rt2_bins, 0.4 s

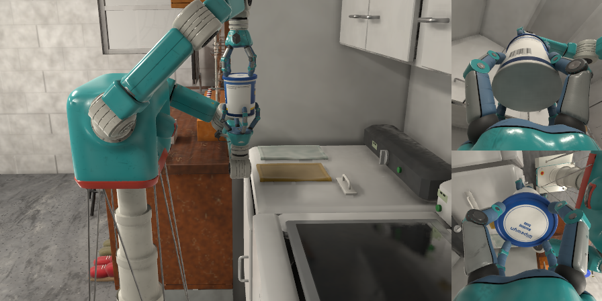R 374 -3 1335, 1 1 -100, -62 78 0, 89, tips 0 -51 123, 51 0 123, 0 52 124, -52 0 124. L 377 -1 1221, 1 -1 100, -98 -22 1, 87, tips 0 50 123, 49 0 123, 0 -50 123, -51 0 122. Camera 339 -1368 1518, -1 95 -31, 100 0 -1

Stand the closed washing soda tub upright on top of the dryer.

0 129 129 129 126 128 127 6 128 121 128 137 128 127 128 136 128 120 128 128 129 128 126 127 126 130 110 128 128 128 128 128 128 128 128 128 128 128 128
